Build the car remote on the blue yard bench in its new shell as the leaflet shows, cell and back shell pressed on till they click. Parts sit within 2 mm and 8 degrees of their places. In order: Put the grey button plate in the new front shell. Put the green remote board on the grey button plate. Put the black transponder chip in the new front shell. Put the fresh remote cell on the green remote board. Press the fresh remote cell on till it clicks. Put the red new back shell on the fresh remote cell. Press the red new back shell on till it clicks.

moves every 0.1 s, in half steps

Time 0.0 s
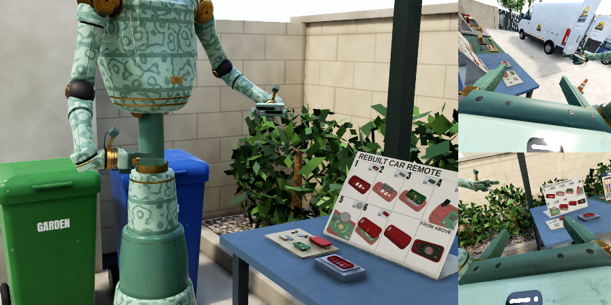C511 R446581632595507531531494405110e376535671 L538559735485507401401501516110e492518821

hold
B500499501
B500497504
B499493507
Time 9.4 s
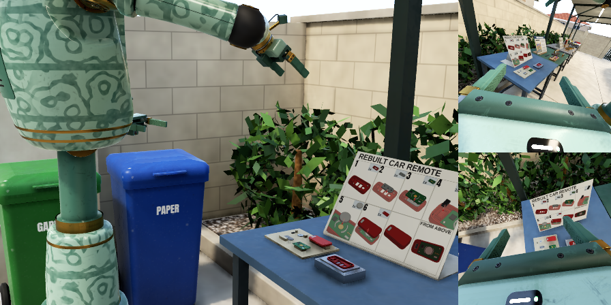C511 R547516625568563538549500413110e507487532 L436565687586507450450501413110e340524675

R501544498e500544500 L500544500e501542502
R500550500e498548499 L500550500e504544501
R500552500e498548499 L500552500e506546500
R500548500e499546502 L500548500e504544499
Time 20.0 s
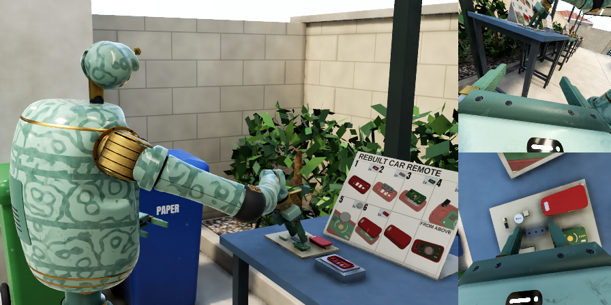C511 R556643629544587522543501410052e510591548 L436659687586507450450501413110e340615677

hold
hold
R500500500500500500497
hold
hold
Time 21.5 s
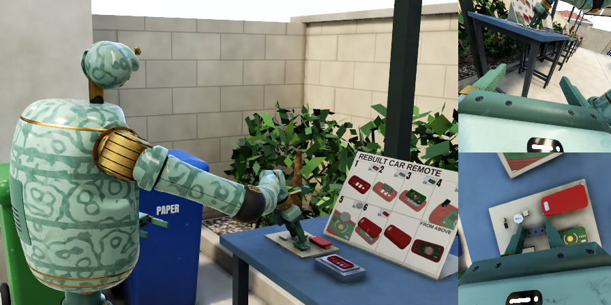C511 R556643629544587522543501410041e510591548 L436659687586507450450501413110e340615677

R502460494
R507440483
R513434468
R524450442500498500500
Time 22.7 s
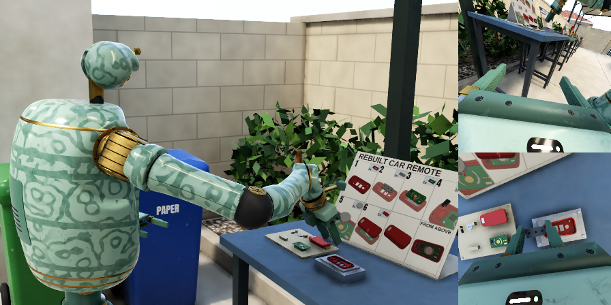C511 R574628586543587524547501411041e512583513 L436659687586507450450501413110e341615677

R527506431500498500500
R521514446
R518520459
R511522474
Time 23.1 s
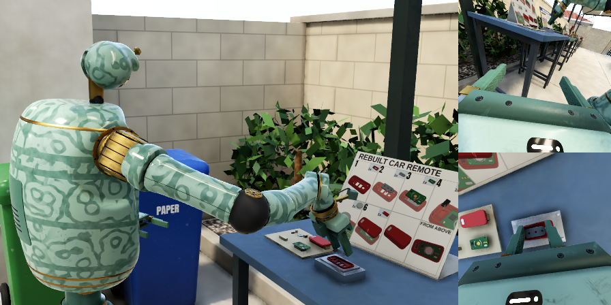C511 R579632575543587524547501412041e509582506 L436659687586507450450501413110e340615677

R506520485
R502512494
R499504498
hold
hold
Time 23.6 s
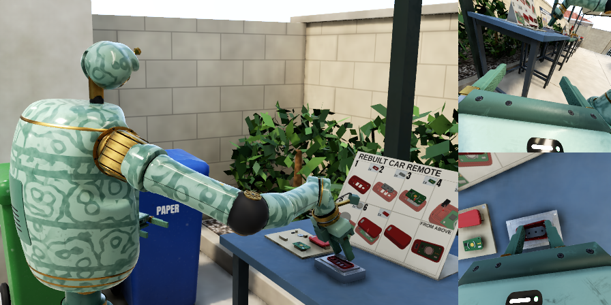C511 R579634574543587524547501412041e509583506 L436659687586507450450501413110e340615677

R500506500
R500514500500498500500
R500516500
R500512500
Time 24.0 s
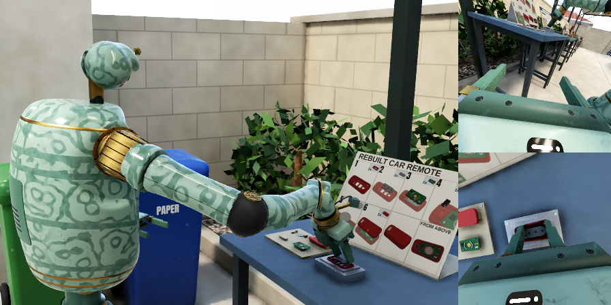C511 R579636574543587524548501412041e508584506 L436659687586507450450501413110e341615677

R500506500
hold
R500500500
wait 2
R500498500
R500496500
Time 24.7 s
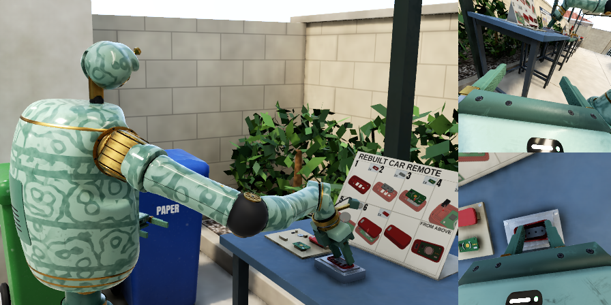C511 R579637574543587524548501412041e508584506 L436659687586507450450501413110e341615677

R502496501
hold
R500500500
R500502500
hold
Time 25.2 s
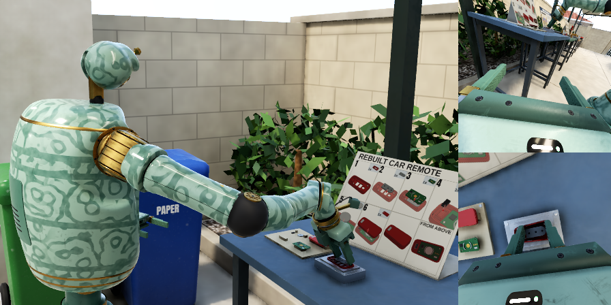C511 R580636574543587525548501412041e509584506 L436659687586507450450501413110e341615677

hold
R498500499
hold
R500500500500502500504
R500500500
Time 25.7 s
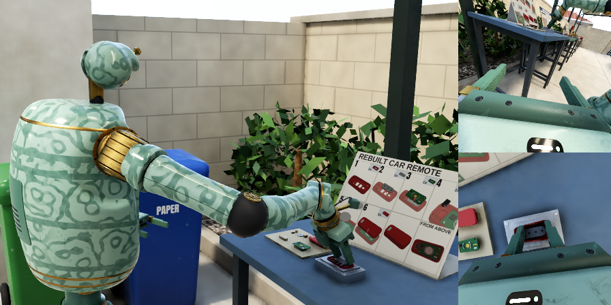C511 R579637574543587524547501412045e509584506 L436659687586507450450501413110e340615677

hold
hold
hold
hold
R496482507500500500521
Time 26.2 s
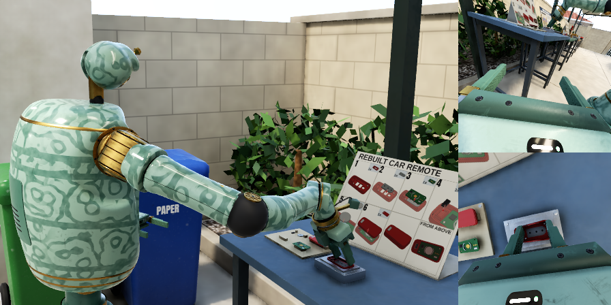C511 R579637574543587524547501412045e509584506 L436659687586507450450501413110e340615677

R488464520
R473464546503500490500
R457480571509500484500
R449492588512500478500
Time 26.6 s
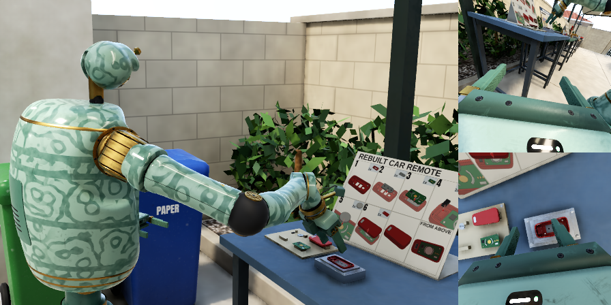C511 R573630585550582527547501412066e509584507 L436659687586507450450501413110e341615677

R447496593513500477500
R444498597513500477500
R445502593512500478500
R454514576509498482500
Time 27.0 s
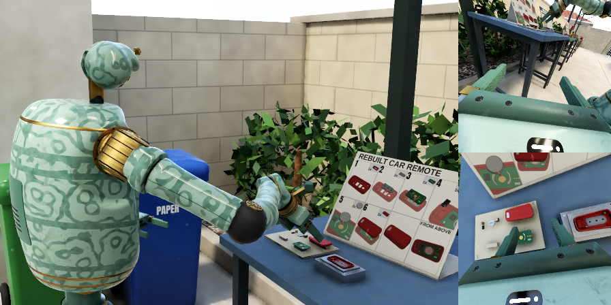C511 R562630603561572533547501412066e509591515 L436659687586507450450501413110e341615677

R465526559506498487500
R477530537504500495500
R486528521
R493518509
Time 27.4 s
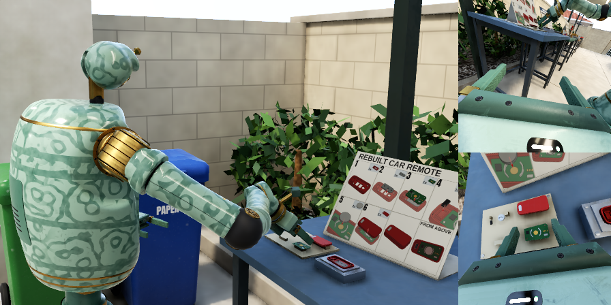C511 R557637612565567535547501412066e507597521 L436659687586507450450501413110e340615677

hold
hold
R501508498
R501514498
R502516501
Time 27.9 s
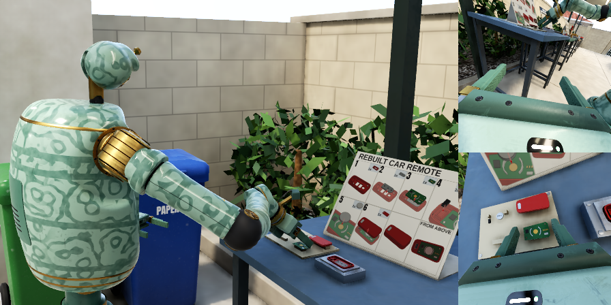C511 R557638612565567536547501412066e507598522 L436659687586507450450501413110e340615677

R502512501
hold
R499502498
R499500498500500500497
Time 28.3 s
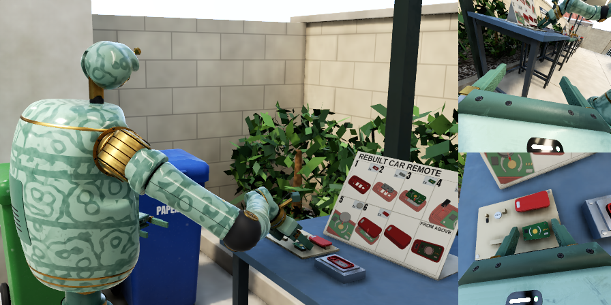C511 R557640612565567536547501412066e506599522 L436659687586507450450501413110e340615677

R500500500
R500500500500500500497
hold
R500500500500500500497
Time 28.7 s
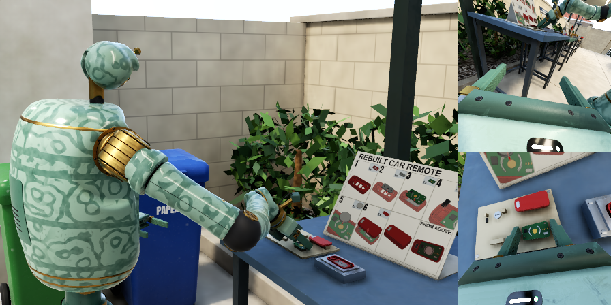C511 R557640612565567536547501412060e506599522 L436659687586507450450501413110e341615677

hold
R500498500500500500497
hold
hold
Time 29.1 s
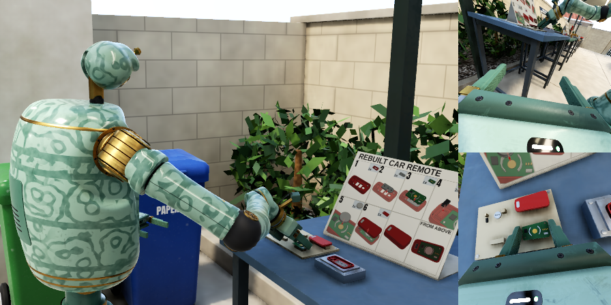C511 R557640612565567536547501412055e506599522 L436659687586507450450501413110e341615677

R500500500
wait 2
R501480498
R505460491
R516448471
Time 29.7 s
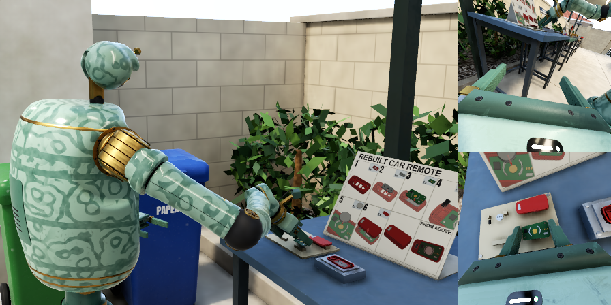C511 R557636611565567536547501412055e507597521 L436659687586507450450501413110e341615677

R528448450
R539466428
R547486413
R550498408
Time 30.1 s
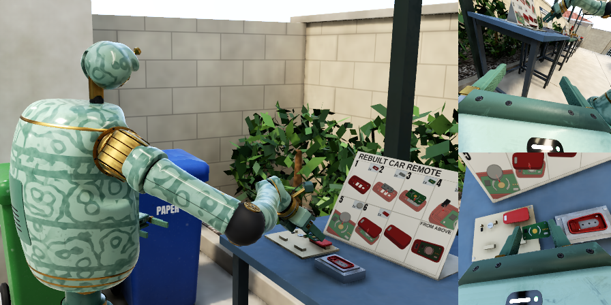C511 R565629597565567536547501412055e507590509 L436659687586507450450501413110e341615677

R550500410
R545502419
R538506430
R529516446
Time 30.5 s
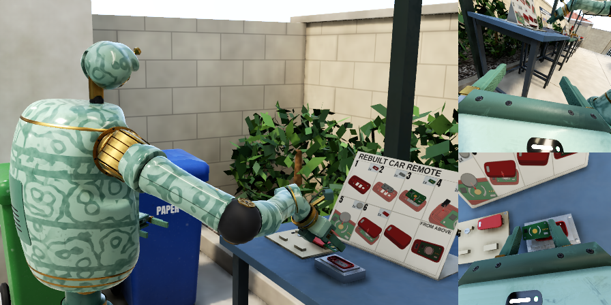C511 R574629582565567536547501412055e504585498 L436659687586507450450501413110e340615677

R521526460
R513528475
R506522485
R502512494
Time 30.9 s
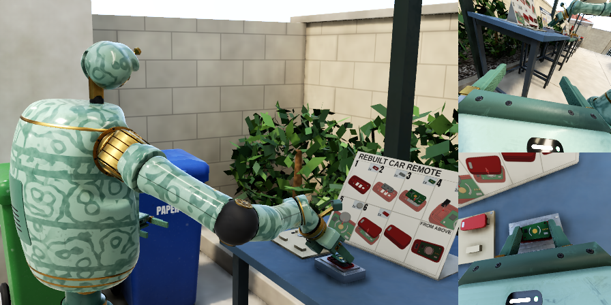C511 R578634574565567536548501412055e503585495 L436659687586507450450501413110e340615677

hold
hold
hold
R500504500
R500506500
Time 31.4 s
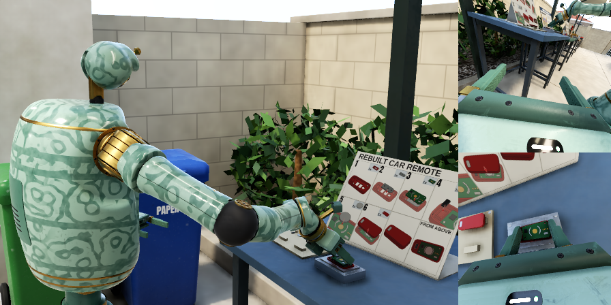C511 R579635574565567536547501412055e503585496 L436659687586507450450501413110e340615677

R500504500
hold
R500500500
hold
R500500500500500500504
hold
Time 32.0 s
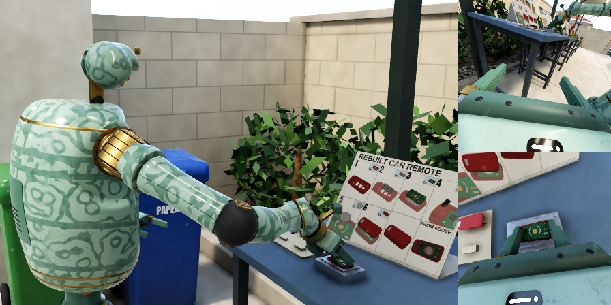C511 R579636574565567536547501412059e503585496 L436659687586507450450501413110e341615677

hold
hold
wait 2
R498482508
R495466519500500500460
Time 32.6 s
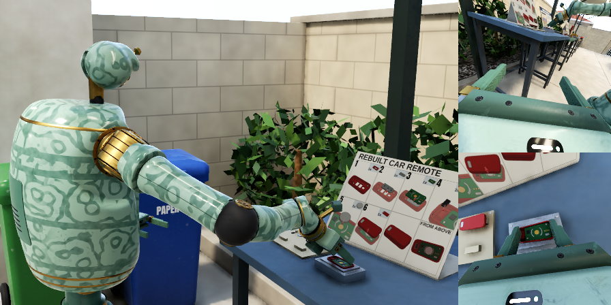C511 R578634575565567536547501412059e503585496 L436659687586507450450501413110e341615677

R485466546
R475478574501498498500
R470488593501496498500
R468496599501496498500
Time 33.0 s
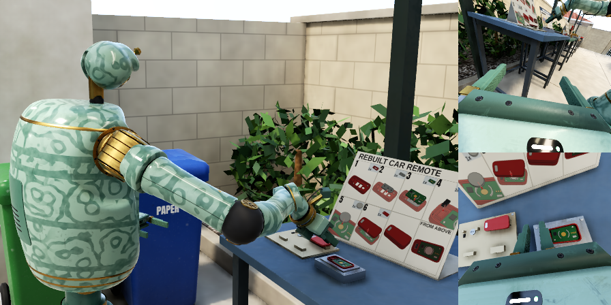C511 R573630591565567537549501413019e506587503 L436659687586507450450501413110e340615677

R468498601501498496500
R468500599503498497500
R467500599503496497500
R466498601
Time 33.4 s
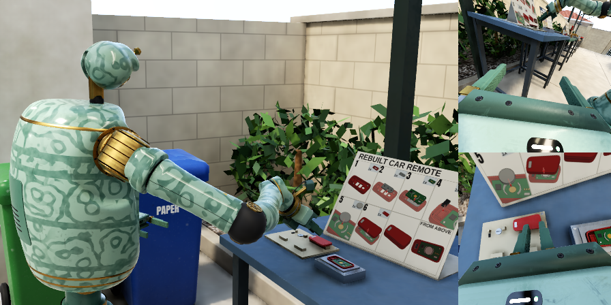C511 R566630612565565539551501414019e509593519 L436659687586507450450501413110e340615677

R466498601501496496500
R466498601
R467502597501496496500
R468506593
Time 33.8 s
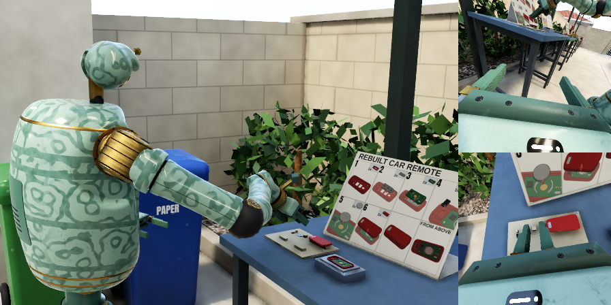C511 R559630634566563541553500415019e509597538 L436659687586507450450501413110e340615677

R474518578503498497500
R480530557
R487534534
R493528517
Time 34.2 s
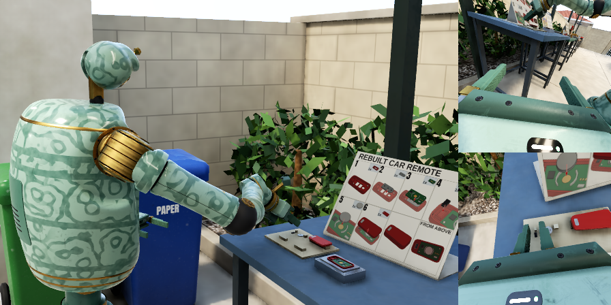C511 R555636645566562542553501415019e506600550 L436659687586507450450501413110e340615677

R498516508
hold
hold
hold
R498512499
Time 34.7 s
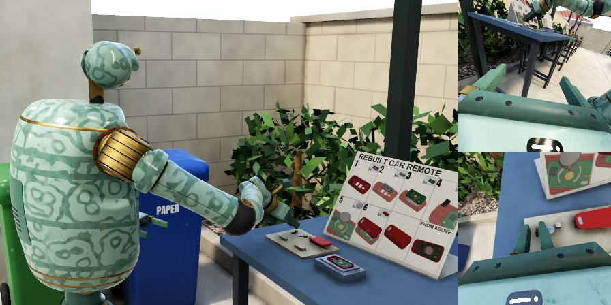C511 R555637645566562542553501415019e505600551 L436659687586507450450501413110e340615677

R498522499
R498524499
R498518499
hold
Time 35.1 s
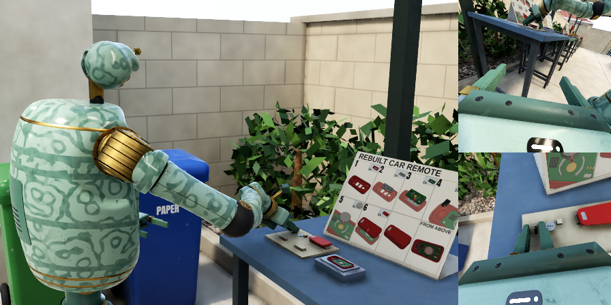C511 R555641645566562542553501415019e504602551 L436659687586507450450501413110e341615677

R501502498
hold
R500500500500500500488
hold
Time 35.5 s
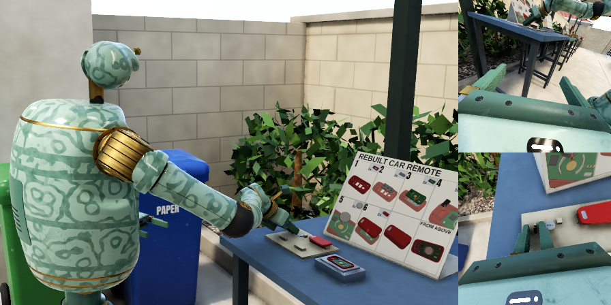C511 R555642645566562542553501415017e504602551 L436659687586507450450501413110e341615677

hold
hold
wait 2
R501478496
R502456492
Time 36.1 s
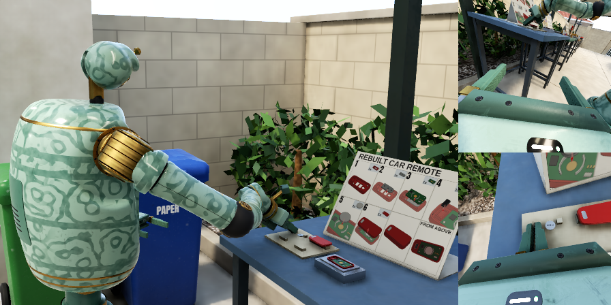C511 R555641645566562542553501415005e504602551 L436659687586507450450501413110e340615677

R509440475
R515438454
R522456427499502502500
R528480406499504502500
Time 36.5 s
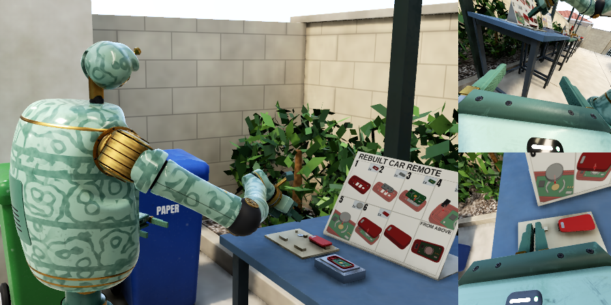C511 R557629636566562542553501415005e508598541 L436659687586507450450501413110e341615677

R533496395500504500500
R532500393500504500500
R531502395
R531500396500504500500
